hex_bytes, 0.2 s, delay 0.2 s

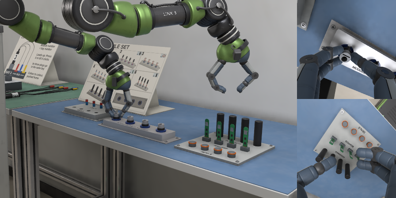R 236 205 1149, 0 100 0, -100 0 -4, 32, tips 0 -25 129, 12 24 131, -12 24 131. L -106 339 1440, -3 100 0, 95 3 -31, 11, tips 0 15 145, 12 -14 147, -12 -14 147. Base. Camera 388, 0 20 98, 100 -2 0

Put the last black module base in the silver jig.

7D585E87E800800800BDA800800800800800800800800800800800800800800800FFF80084B8258007C681A8007C6822800800800
